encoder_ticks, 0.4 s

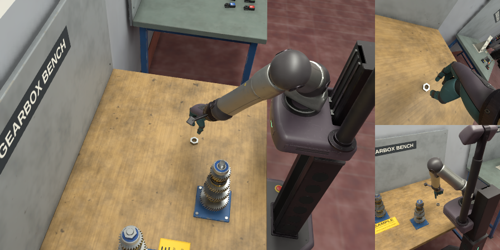R joints -60 51 -41 128 -51 9 136, 413 32 134, 0 0 -100, 60 -80 0, 16, tips 15 25 125, 16 68 126, 6 43 74, -10 40 66, -22 39 60. Torso joints 804. Base. Camera 389 967 1236, 4 -65 -76, -99 -14 6
1368,2629,1587,3507,1469,2145,3598,16,15,25,125,16,68,126,6,43,74,-10,40,66,-22,39,60,804,0,0,2048

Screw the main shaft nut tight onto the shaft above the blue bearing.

1403,2777,1596,3464,1526,2077,3652,43,15,7,124,16,86,125,6,44,74,-10,40,66,-22,39,60,804,0,0,2048
